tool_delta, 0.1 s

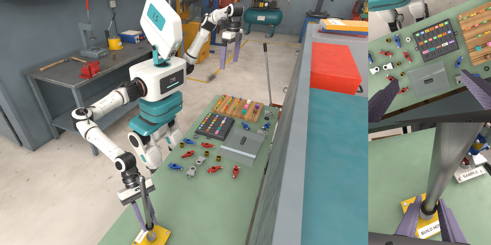R -135 798 449, 33 81 -48, -83 0 -56, 33. L 243 417 1146, 0 100 0, 64 0 77, 128. Base. Camera 917, 0 58 82, 100 0 0

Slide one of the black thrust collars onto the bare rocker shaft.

R475500535500500500467 L500500500 B500500500
